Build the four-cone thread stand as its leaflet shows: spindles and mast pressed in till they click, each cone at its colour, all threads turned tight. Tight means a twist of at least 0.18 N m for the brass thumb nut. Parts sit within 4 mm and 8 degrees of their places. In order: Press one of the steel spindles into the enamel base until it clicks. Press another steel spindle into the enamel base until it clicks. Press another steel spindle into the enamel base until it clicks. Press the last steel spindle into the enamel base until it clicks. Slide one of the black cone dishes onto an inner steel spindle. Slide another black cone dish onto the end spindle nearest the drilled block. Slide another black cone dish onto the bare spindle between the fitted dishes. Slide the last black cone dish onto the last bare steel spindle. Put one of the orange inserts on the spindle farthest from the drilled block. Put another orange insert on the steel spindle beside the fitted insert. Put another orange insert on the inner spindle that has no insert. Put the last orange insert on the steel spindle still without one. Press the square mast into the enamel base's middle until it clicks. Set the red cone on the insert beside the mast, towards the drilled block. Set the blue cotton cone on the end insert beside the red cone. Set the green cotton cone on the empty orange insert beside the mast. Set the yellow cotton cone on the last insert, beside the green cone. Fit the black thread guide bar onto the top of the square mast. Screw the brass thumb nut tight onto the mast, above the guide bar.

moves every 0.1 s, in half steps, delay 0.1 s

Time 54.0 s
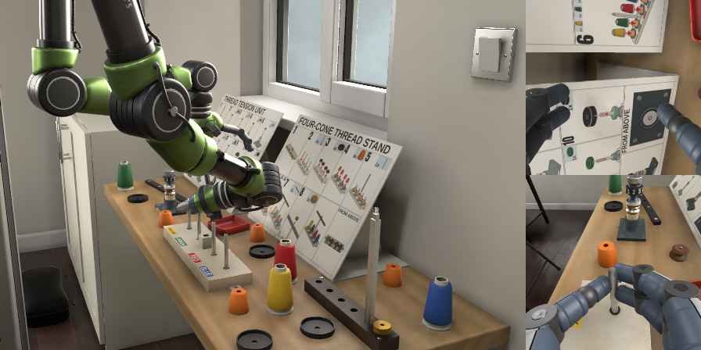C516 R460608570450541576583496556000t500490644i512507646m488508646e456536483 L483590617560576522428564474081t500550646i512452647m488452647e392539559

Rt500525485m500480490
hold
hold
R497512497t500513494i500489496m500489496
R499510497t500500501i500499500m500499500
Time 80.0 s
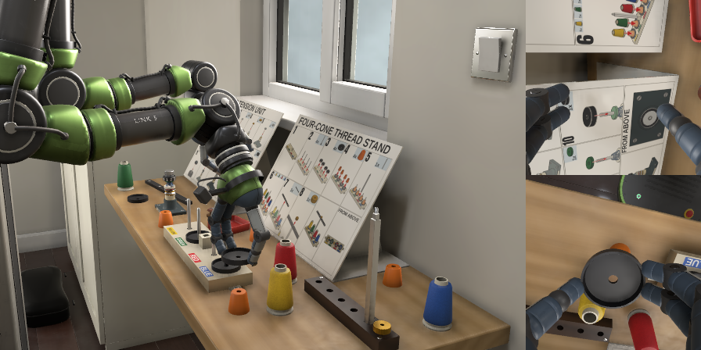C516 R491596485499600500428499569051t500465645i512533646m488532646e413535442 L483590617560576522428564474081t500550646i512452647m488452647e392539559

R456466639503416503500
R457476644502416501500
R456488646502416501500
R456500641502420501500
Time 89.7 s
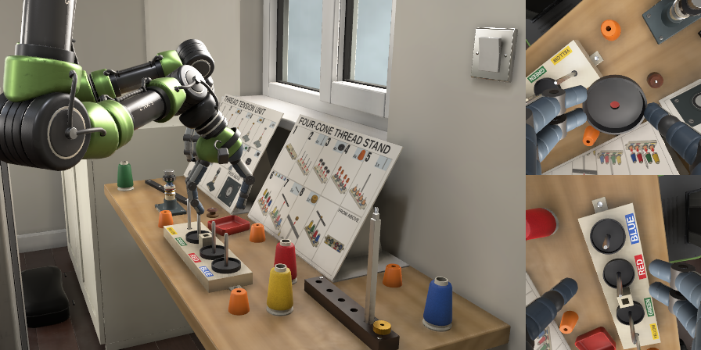C516 R481589522500600500403500474066t500458645i512541647m488541647e428537439 L463583592492599491531511594051t500537645i512469646m488469646e381538560

L478554385506568487500
L476558409506558489500
L484556444503540492500
L490550473499522496500
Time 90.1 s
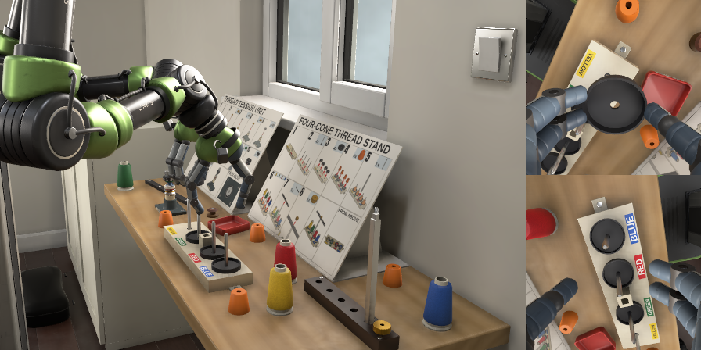C516 R481589522500600500403500474066t500458645i512541647m488541647e428537439 L460592573497600498566503575051t500537645i512469646m488469646e366533567

L497532490
hold
hold
L498500499
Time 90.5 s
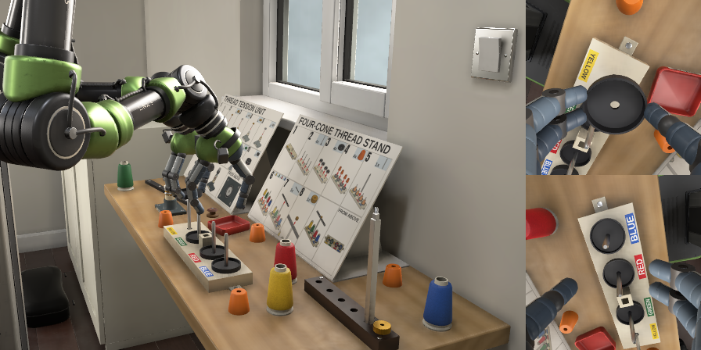C516 R481589522500600500403500474066t500458645i512541647m488541647e428537439 L460597571498600498571503571051t500537645i512469646m488469646e363532570

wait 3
L500500500
L502500501
hold
hold
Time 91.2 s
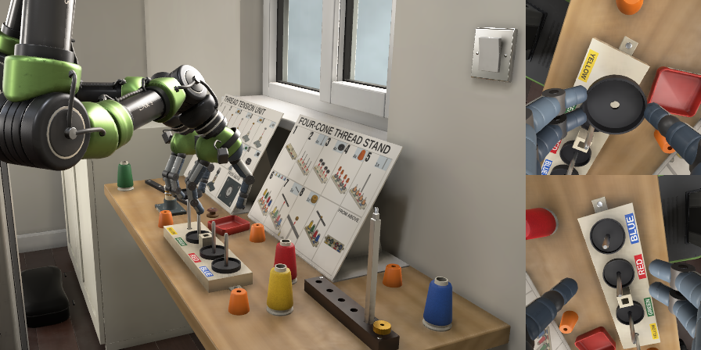C516 R481589522500600500403500474066t500458645i512541647m488541647e428537439 L460598571498600498570503571051t500537645i512469646m488469646e363532569

hold
L497502497
L494504494
hold
hold
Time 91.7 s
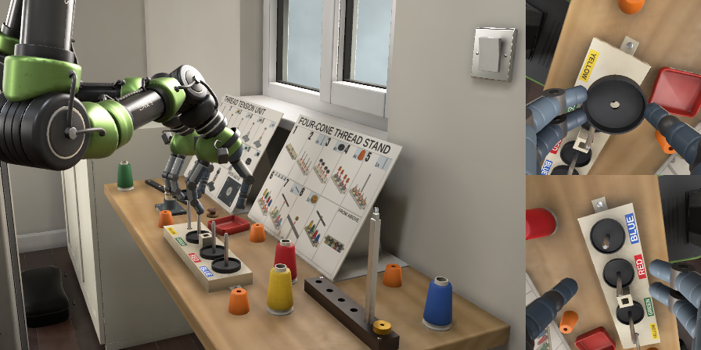C516 R481589522500600500403500474066t500458645i512541647m488541647e428537439 L459598571498600498570503571051t500537645i512469646m488469646e363532570

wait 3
L498500499
L498502499
L498506499
L500508500
L500510500
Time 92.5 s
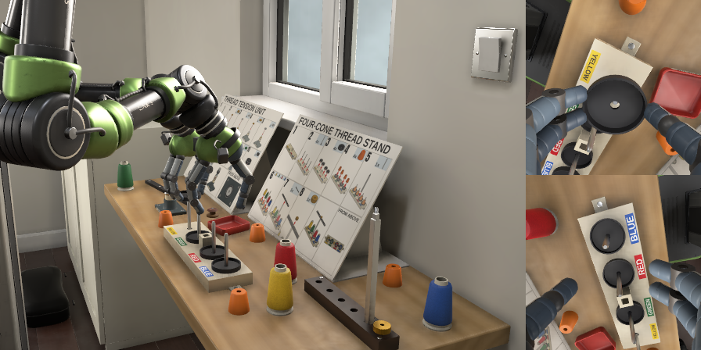C516 R481589522500600500403500474066t500458645i512541647m488541647e428537439 L459599571498600498570503571051t500537645i512469646m488469646e363532570

L500510500
L500510500
hold
hold
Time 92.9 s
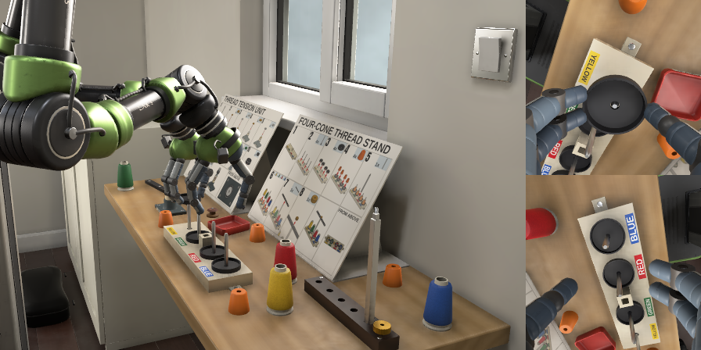C516 R481589522500600500403500474066t500458645i512541647m488541647e428537439 L459601571498600498570503571051t500537645i512469646m488469646e363532570

L498500499
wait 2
L498518499
L500536500
L500552500
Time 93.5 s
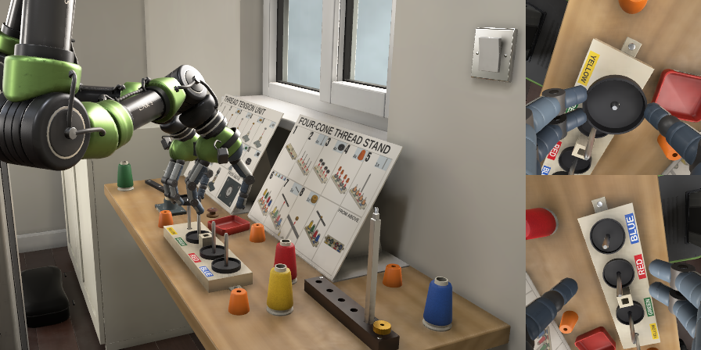C516 R481589522500600500403500474066t500458645i512541647m488541647e428537439 L459602571498600498570503571051t500537645i512469646m488469646e363532570

L501556498
L498556499
L498550499
L500540500
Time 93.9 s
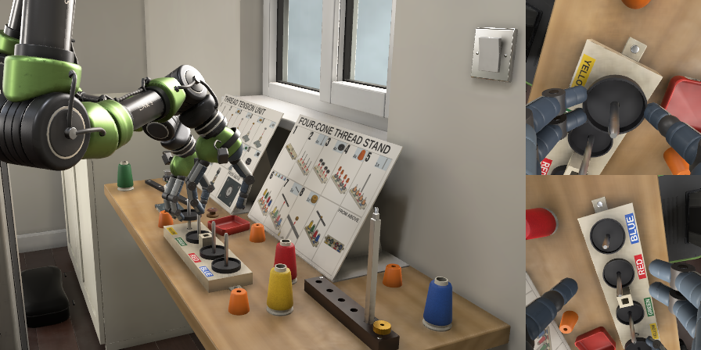C516 R481589522500600500403500474066t500458645i512541647m488541647e428537439 L459612571498600498570503571051t500537645i512469646m488469646e365533570

L501528498
L500516500
L498506499
hold
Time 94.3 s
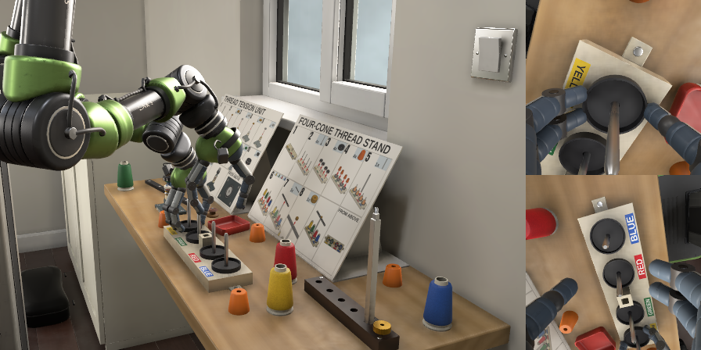C516 R481589522500600500403500474066t500458645i512541647m488541647e428537439 L459617571498600498570503571051t500536645i512468646m488469646e367534569

hold
L498502499500500500500t500491499i500507499m500507499
L498502499500498500500t500499500i500501500m500501500
Lt500502500i500499500m500499500
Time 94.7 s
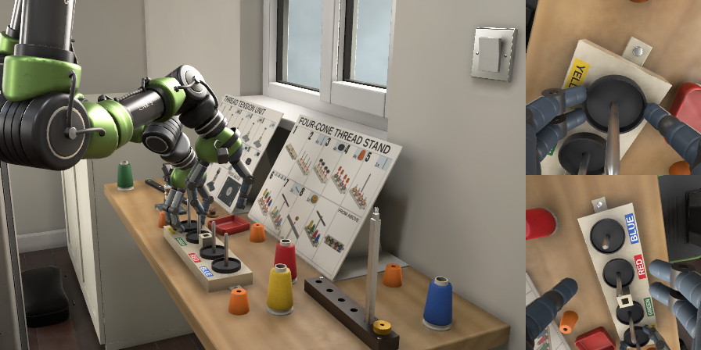C516 R481589522500600500403500474066t500458645i512541647m488541647e428537439 L459617571499600498570502571051t500536645i512468646m488468647e366534570

Lt500503500i500498500m500498500
Lt500504500i500497500m500497500
L500498500t500506501i500493500m500493500
L497480501t500507501m500493500
L494460504499496502500t500496501i500505500m500505500
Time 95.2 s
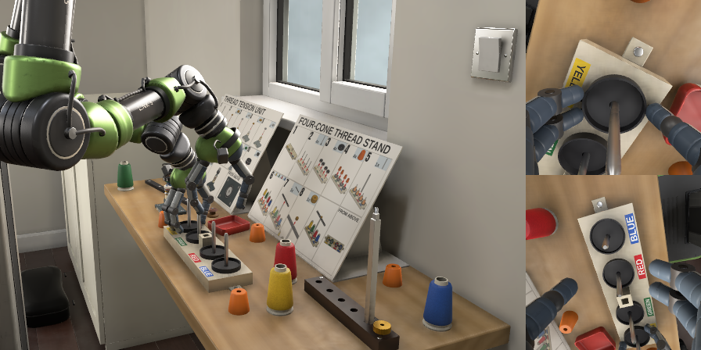C516 R481589522500600500403500474066t500458645i512541647m488541647e428537439 L459617571499600498570502572059t500540645i512464647m488464647e366534570

L481442519499484502500t500495500i500505500m500505500
L462438536502470501500t500494500i500505500
L438454563502452501500t500495500i500504500m500504500
L423478581504438499500t500495500i500503500m500503500
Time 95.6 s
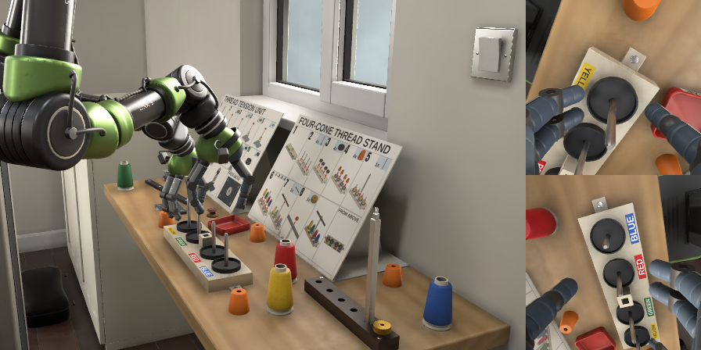C516 R481589522500600500403500474066t500458645i512541647m488541647e428537439 L456609574498600498563503577055t500538645i512466647m488466647e362532569

L427500589504440499500t500497500
L444514582505452498500t500492499i500507499m500507499
L469526559503470499500t500499500i500501500m500501500
L485532531503484499500i500499500m500499500
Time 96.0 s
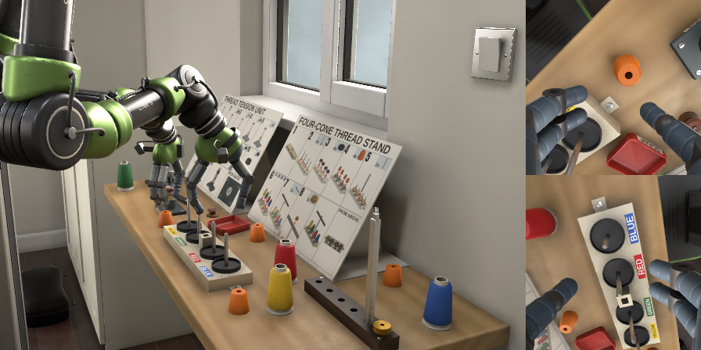C516 R481589522500600500403500474066t500458645i512541647m488541647e428537439 L444607589500600499533501594046t500533645i512469647m488469647e357529557

L496524511
hold
L499502502
hold
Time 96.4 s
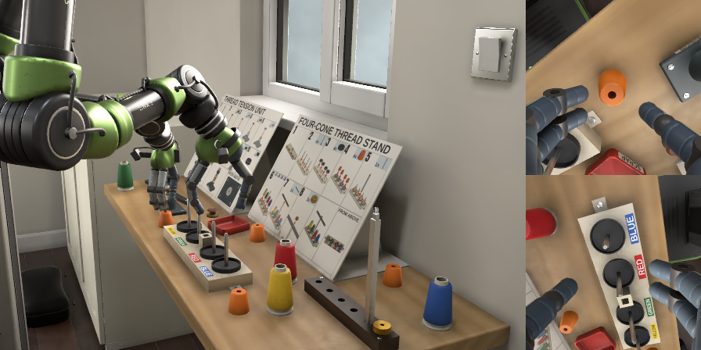C516 R481589522500600500403500474066t500458645i512541647m488541647e428537439 L442611593500600500526500596047t500533645i512469646m488469647e358529553

hold
L500518500500498500500
L500534500t500496500i500504500m500504500
L500544500t500495500i500505500m500505500
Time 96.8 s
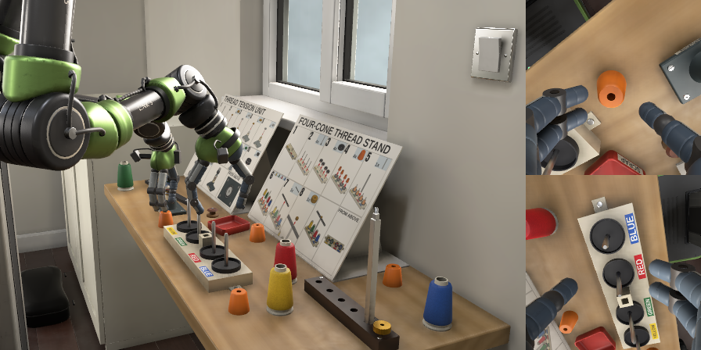C516 R481589522500600500403500474066t500458645i512541647m488541647e428537439 L442613593500600500526500597047t500533645i512469646m488469647e359530553

L498542499t500495500i500505500m500505500
L498534499t500495500i500505500m500505500
L498524499t500495500i500505500m500505500
Lt500495500i500505500m500505500
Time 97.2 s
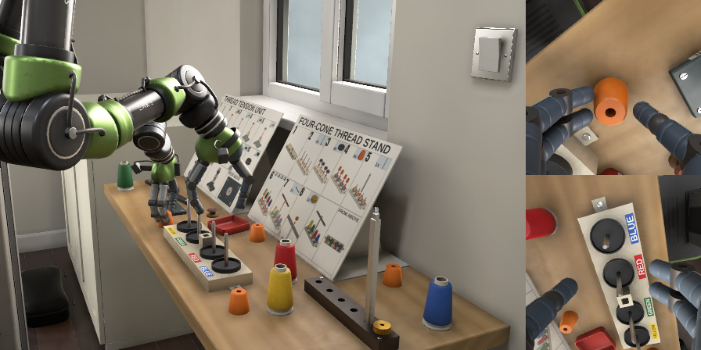C516 R481589522500600500403500474066t500458645i512541647m488541647e428537439 L442620593500600500526500597034t500526645i512475646m488475647e361531554

L500504500t500495500i500505500m500505500
Lt500495500i500505500m500505500
Lt500501500i500499500m500505500
Lt500497499i500502499m500502499
